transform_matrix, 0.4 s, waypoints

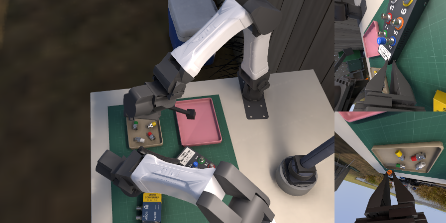R 409 -201 880, 52 -34 -78, 2 92 -38, 12. L 324 -44 854, -39 -67 -63, 32 55 -78, 13. Camera 364 369 1719, -2 -56 -83, -100 4 0
right matrix: -0.853 0.022 0.521 0.409 -0.181 0.924 -0.336 -0.201 -0.489 -0.381 -0.785 0.880; gripper: 0.012
left matrix: -0.867 0.315 -0.387 0.324 0.499 0.548 -0.672 -0.044 0.000 -0.775 -0.632 0.854; gripper: 0.013

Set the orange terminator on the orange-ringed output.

right matrix: -0.636 -0.538 0.554 0.380 -0.728 0.657 -0.198 -0.174 -0.257 -0.529 -0.809 0.896; gripper: 0.008
left matrix: -0.867 0.314 -0.386 0.324 0.498 0.547 -0.673 -0.044 0.000 -0.776 -0.631 0.854
